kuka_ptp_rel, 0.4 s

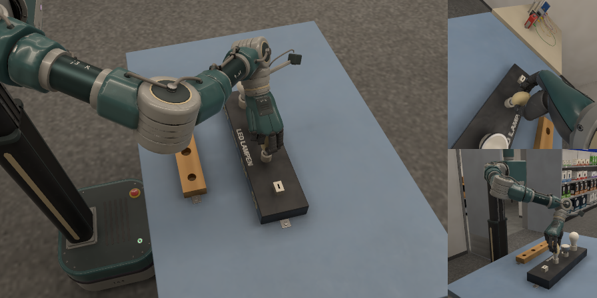R joints 78 38 -101 87 56 -99 139, 567 -238 120, 1 0 -100, 8 -100 0, 26, tips 14 24 124, 23 65 125, 6 66 125, -10 42 56, -22 42 51. Torso joints 780. Base. Camera 347 -770 874, 12 58 -81, 97 -23 -2

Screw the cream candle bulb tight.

PTP_REL {A1 -2.11, A2 -3.14, A3 4.36, A4 -8.05, A5 5.92, A6 -5.75, A7 10.55}
GRIP(11.7)
